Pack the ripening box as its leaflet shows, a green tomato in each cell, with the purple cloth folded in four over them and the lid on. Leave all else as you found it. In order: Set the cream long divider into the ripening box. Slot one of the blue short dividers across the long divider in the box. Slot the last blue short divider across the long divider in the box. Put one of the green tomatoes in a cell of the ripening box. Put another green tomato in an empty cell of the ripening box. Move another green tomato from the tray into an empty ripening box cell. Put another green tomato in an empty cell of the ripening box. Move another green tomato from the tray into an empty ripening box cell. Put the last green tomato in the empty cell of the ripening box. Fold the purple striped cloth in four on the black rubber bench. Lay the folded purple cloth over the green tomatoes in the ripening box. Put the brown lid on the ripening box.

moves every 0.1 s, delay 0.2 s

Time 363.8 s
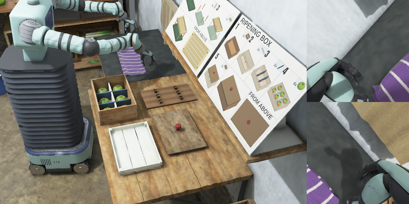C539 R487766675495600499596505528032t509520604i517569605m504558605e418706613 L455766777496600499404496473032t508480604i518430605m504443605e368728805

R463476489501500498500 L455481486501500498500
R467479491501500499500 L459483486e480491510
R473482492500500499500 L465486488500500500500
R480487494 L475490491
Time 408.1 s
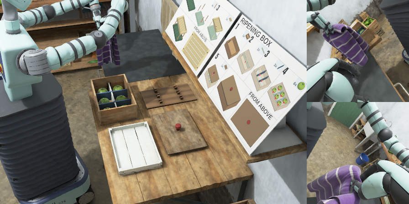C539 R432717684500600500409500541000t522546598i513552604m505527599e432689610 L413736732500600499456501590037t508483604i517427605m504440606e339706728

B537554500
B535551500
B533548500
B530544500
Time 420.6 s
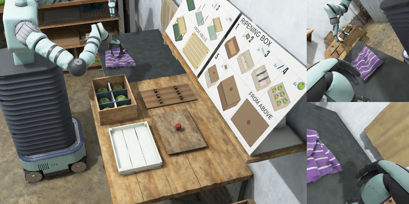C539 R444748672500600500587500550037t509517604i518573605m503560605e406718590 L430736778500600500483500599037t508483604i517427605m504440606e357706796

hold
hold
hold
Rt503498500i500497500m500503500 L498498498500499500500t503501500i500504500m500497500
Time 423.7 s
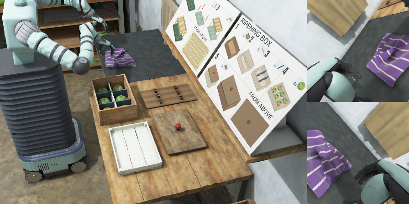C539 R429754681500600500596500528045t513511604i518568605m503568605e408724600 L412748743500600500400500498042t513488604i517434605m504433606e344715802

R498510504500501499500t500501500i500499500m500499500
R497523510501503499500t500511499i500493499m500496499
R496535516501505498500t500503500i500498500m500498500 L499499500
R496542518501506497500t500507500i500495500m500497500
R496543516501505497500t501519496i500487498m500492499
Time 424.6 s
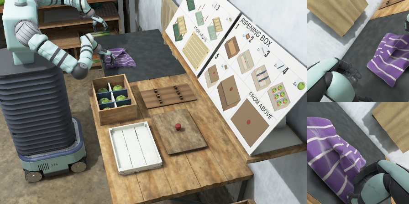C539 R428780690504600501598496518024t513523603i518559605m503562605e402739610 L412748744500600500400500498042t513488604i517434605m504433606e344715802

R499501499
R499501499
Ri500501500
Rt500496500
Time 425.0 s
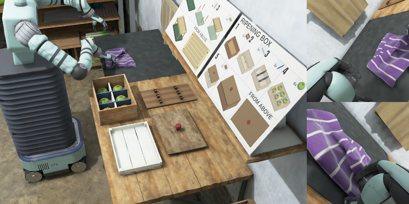C539 R428782690505600501598495518034t513517604i518564605m503564605e401739610 L412748743500600500400500498042t513488604i517434605m504433606e344715802

Rt500504500i500496500m500496500
hold
Rt500503500i500496500m500495500
Rt500504500i500496500m500495500
Rt500504500i500496500m500496500
Ri500496500m500495500
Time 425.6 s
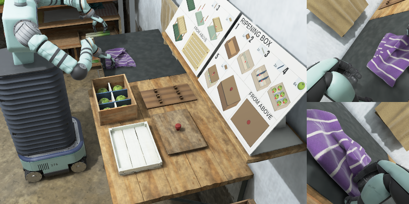C539 R428782690505600501598495518030t512518604i518560605m503560605e401739610 L412748743500600500400500498042t513488604i517434605m504433606e344715802

Rt500505500i500495500m500495500
Ri500495500m500495500
Rt500506500i500495500m500495500
R500501499t500507500i500495500m500495500
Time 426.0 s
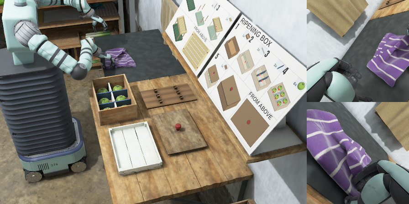C539 R428782690505600501598495518024t512518605i518555605m503555605e401739610 L412748743500600500400500498042t513488604i517434605m504433606e344715802

Ri500495500m500495500
Rt500508499i500495500m500495500
Rt501510499i500494500m500495500
Ri500494500m500495500
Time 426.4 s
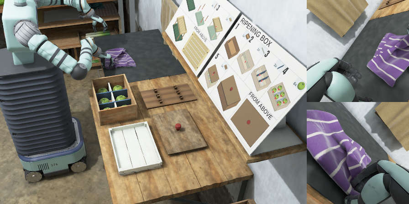C539 R428782690505600501598495518018t512519605i518550606m503549605e401739610 L412748743500600500400500498042t513488604i517434605m504433606e344715802

Rt501509499i500493499m500494499
Rt500507500i500493499m500494500
Rt500502499i500497499m500494499
Rt500510498i499493498m500497499
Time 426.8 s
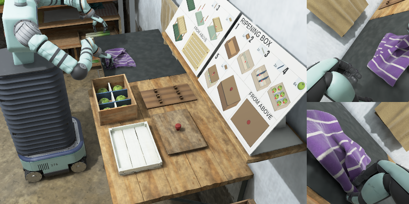C539 R428782690505600501598495518007t513525605i518545606m503544606e402739610 L412748743500600500400500498042t513488604i517434605m504433606e344715802

Rt502526490i498485493m501491495
Rt504538480i497476487m501487492
Rt505539476i497475484m501486491
Rt505539476
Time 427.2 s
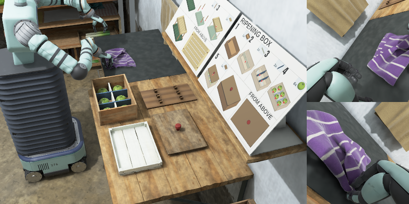C539 R428782690505600501598495518000t514529605i518541605m504541605e401739610 L412748743500600500400500498042t513488604i517434605m504433606e344715802

Rt505539476i496474484m501487493
Rt505539476
Ri496473483
Rt505540475m502487492
R499498499
R499493499
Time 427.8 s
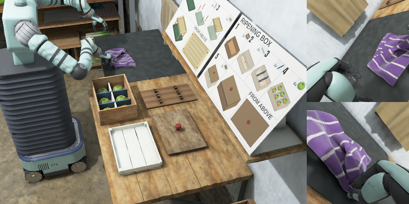C539 R428782691505600501598495518000t514529605i518540605m503539604e401739610 L412748744500600500400500498042t513488604i517434605m504433606e344715802

R500488498
R499483498
R499479499
R499482500
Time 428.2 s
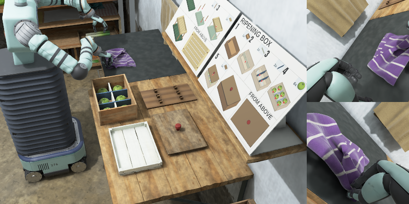C539 R428778690505600501598495518000t514530605i518540605m503539604e402738610 L412748743500600500400500498042t513488604i517434605m504433606e344715802

R499487500
R499493499
hold
hold
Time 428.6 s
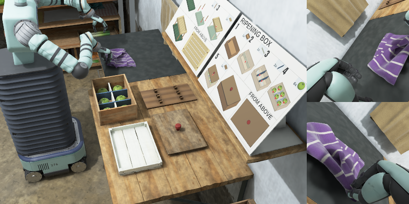C539 R428773690505600501598495518000t514530605i518540605m503539604e403737610 L412748743500600500400500498042t513488604i517434605m504433606e344715802

R499498500
hold
hold
hold
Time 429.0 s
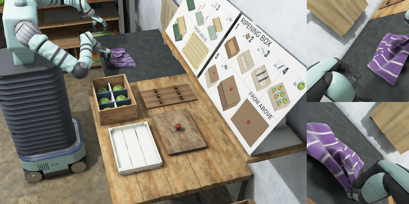C539 R428773690505600501598495518000t514530605i518540605m503539604e403737611 L412748743500600500400500498042t513488604i517434605m504433606e344715802

hold
hold
hold
hold
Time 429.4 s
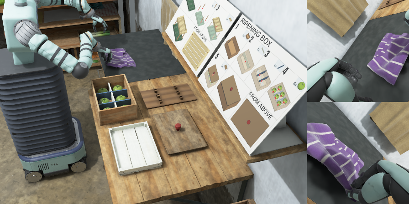C539 R428773690505600501598495518000t514530605i518540605m503539604e403737611 L412748743500600500400500498042t513488604i517434605m504433606e344715802

R501490506500499501500
R503481513500497501500e510490513
R504476518500496502500e512486517
R505474519500496502500
R507474520500496502500
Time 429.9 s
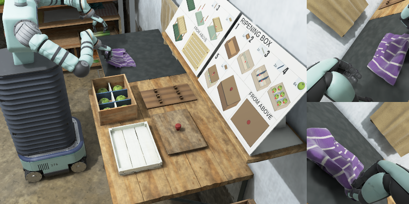C539 R429768694504600501598496521000t514530605i518540605m503539604e406734615 L412748743500600500400500498042t513488604i517434605m504433606e344715802

R510476521500496502500
R515481521500497501500
R520486520
R523490519500499500500
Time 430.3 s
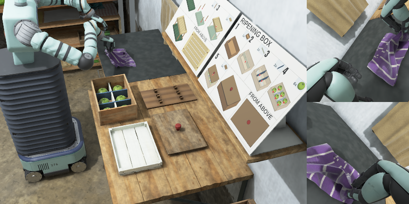C539 R433758704500600500596500527000t514530605i518540605m503539604e410728624 L412748743500600500400500498042t513488604i517434605m504433606e344715802

R524493518
R520495514
R514496510
R507497504
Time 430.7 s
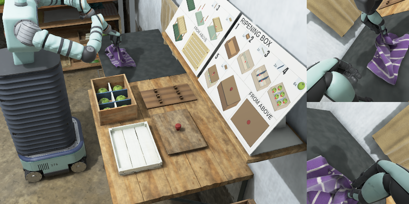C539 R443754712500600500596501528000t514530605i518540605m503539604e412723633 L412748744500600500400500498042t513488604i517434605m504433606e344715802

hold
hold
hold
hold
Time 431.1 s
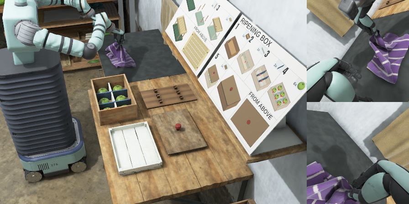C539 R446754714500600500596500528000t514530605i518540605m503539604e412722634 L412748744500600500400500498042t513488604i517434605m504433606e344715802

R505502498500495500500
R511505497500490500500
R515508495500486500500
R517509494500484500500
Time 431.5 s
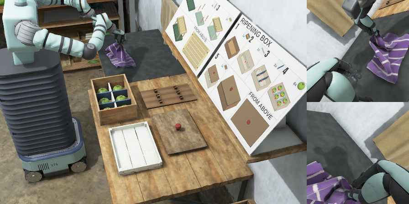C539 R449755714500600500594500535000t514530605i518540605m503539604e412722633 L412748744500600500400500498042t513488604i517434605m504433606e344715802

R517512492501484498500
R516516489503487496500
R510520485504493494500
R504521482506499492500
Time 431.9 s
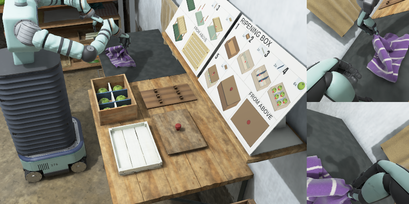C539 R457761711503600502583497555000t514530604i518540605m503539604e412724626 L412748743500600500400500498042t513488604i517434605m504433606e344715802

R496520480506503490500
R489518480506505490500
R484515482506505491500
R482512483506506491500
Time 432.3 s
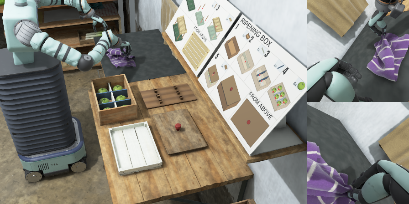C539 R456771703516598510583481552000t514530604i518540605m503539604e407733615 L412748743500600500400500498042t513488604i517434605m504433606e344715802

R481511484505505492500m502487492e482519482
R479510486504504493500e482517484
R479509488503503493500e481517486
R479508489503502493500e481515488
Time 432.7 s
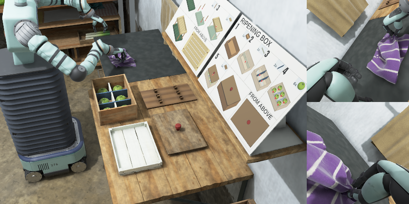C539 R447777696530594516583466543000t514530604i518540605m503539604e398742606 L412748743500600500400500498042t513488604i517434605m504433606e344715802

R482507491503502495500e483512490
R486505493502502496500e487509493
R492503496
hold
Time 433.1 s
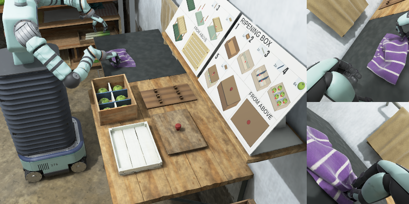C539 R441779693538591518582458540000t514530604i518540605m503539604e391748602 L412748743500600500400500498042t513488604i517434605m504433606e344715802

hold
hold
R499498499t501526488i498486493m501499498
Rt495492499i499509502m500510500
Rt495489500m500510500
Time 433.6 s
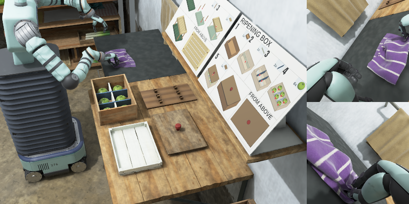C539 R441780693538591518582458540000t514530604i518540605m503539604e390748601 L412748743500600500400500498042t513488604i517434605m504433606e344715802

Ri499509502m500511500
Rt498493500i500509501m500512501
Ri500509501
Ri500509500
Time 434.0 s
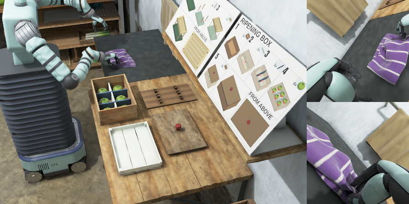C539 R441780692538591518582458540016t509521604i517549607m504551604e390748601 L412748743500600500400500498042t513488604i517434605m504433606e344715802

Ri500509499
Ri501509499
Ri501510499
Ri501509499
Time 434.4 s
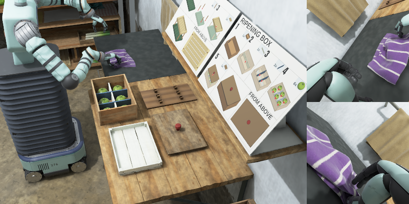C539 R441780692538591518582458540026t509520604i517559606m503558605e390748601 L412748743500600500400500498042t513488604i517434605m504433606e344715802

Ri500506499
R498497499
R494491498
R491484496499500502500
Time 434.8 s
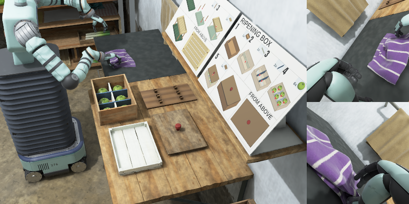C539 R441780692538591518582458540031t509520604i518569605m503558605e390748601 L412748743500600500400500498042t513488604i517434605m504433606e344715802

R494474491496499509500
R500466486492497516500
R504466480491493517500e527466488
R505470477491489515500
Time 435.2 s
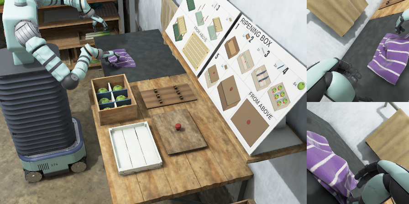C539 R438771689529595515585467542032t508519604i518569605m503558605e394744599 L412748743500600500400500498042t513488604i517434605m504433606e344715802

R504478480494489511500
R502485486497492506500
R500492493498495503500
hold
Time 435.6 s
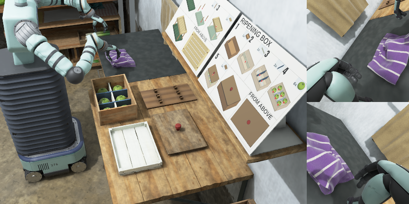C539 R440761681509599507582489557032t508519604i518569605m503558605e401730592 L412748743500600500400500498042t513488604i517434605m504433606e344715802

hold
R500499500
hold
hold
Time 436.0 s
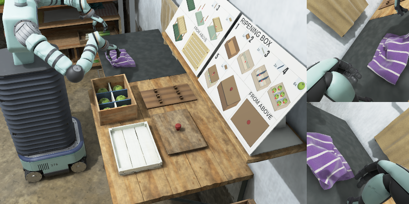C539 R440760680507600506580491559032t508519604i518569605m503558605e401729591 L412748743500600500400500498042t513488604i517434605m504433606e344715802

R499504503500502500500t504494501i500496500m500508500 L502508495500499499500t500499500i500501500m500501500
R499511508500504500500 L505519489500498498500
R499519514500505499500m500506500 L509530484500496497500
R499525518500507499500 L512538481500495496500
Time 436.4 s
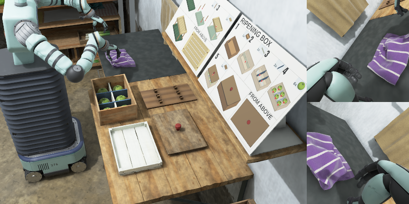C539 R440762681507600505581491557035t510517604i518568605m503562605e401731593 L413751742501600500400501497042t513488604i517434605m504433606e345719800

R499528519500508499500 L513542478500495495500
R498527518500506499500 L513542478500495495500
R498524511500504499500 L509539483500496496500
R498521504 L505534489500497497500
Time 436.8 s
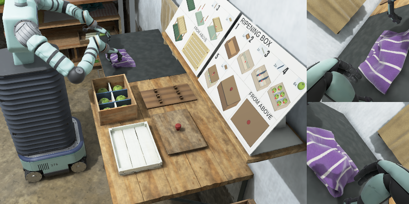C539 R440774689508600504587491549039t512514605i518566605m503566605e399740603 L419768733506600501401506490041t513487604i517434605m504434606e348733789

R499515501 L502525495
R499509500 L500516498
L499507500
R499503499t501499500
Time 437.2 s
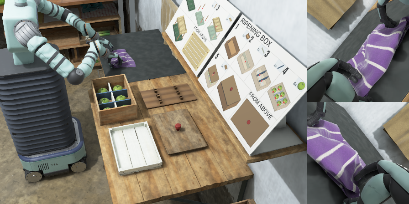C539 R440782691509600504588490547040t512513605i518566605m503566605e397743605 L422781729509600501401509486041t513487604i517434605m504434606e347740784

hold
Rt501497500
Lm500501500
Rt501504500i500495500m500495500 Lt500496501i500505500m500506500
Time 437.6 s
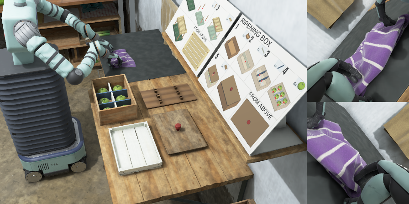C539 R439782691509600504588490547038t512515604i518566605m503566605e397743605 L421782729510600501401510486040t513486604i517434605m504434606e347740784

Lt500496500
R500501499i500495500m500495500 Li500505500m500506500
Rt501504500i500495500m500495500 Lt500495500i500505500m500506500
Rt500504500i500495500m500495500 Li500506500m500506500
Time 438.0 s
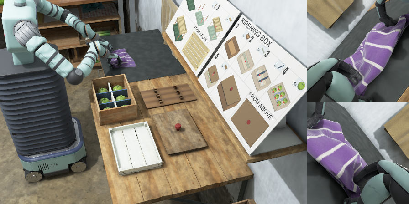C539 R439782690509600504588491547033t512516604i518562605m503561605e397743605 L421782729509600501401509486034t512486605i517439605m504439606e347740784

Ri500495500m500495500 Li500506500m500506500
Rt500505500i500495500m500495500 Lt500494500i500506500m500506500
Ri500494500m500495500 Lt500493500i500506500m500506500
Rt500506500i500494500m500495500 Li500506500m500507499
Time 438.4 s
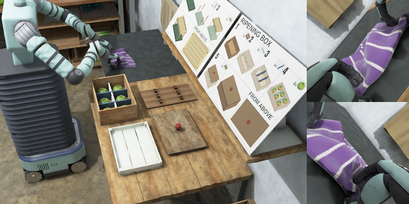C539 R439782691509600504588490547028t512516605i518557606m503555605e397743605 L421782729509600501401509486028t512485605i517445606m504444606e347740784

Ri500493500m500495500 Lt500492500i500506500m500507499
Rt500507500i500493500m500494500 Lt500490499i500506500m500507499
Rt500508500i500492500m500494500 Lt500490499i500507499m500506499
Rt500508500i500491499m500494500 Lt500488499i500507499m500506499
